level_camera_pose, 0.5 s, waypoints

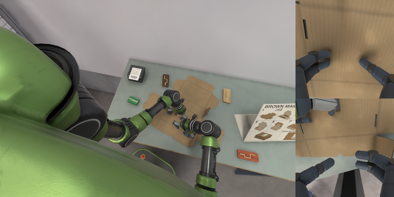R 210 832 213, -8 99 6, 84 10 -53, 40, tips 0 -29 130, 12 28 131, -12 28 131. L 200 915 341, 1 100 0, 85 -1 -53, 60, tips 0 39 137, 12 -38 138, -12 -38 138. Base. Camera 926, 0 89 46, 100 0 0
R552708303492599506584510447040t500500500i500500500m500500500 L550729335501600500585499447060t500500500i500500500m500500500 B500500500

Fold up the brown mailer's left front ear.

R557716315496600503584505446059t500491506i500509507m500509506 L531719336504600497585495447040t500489491i500509493m500509493
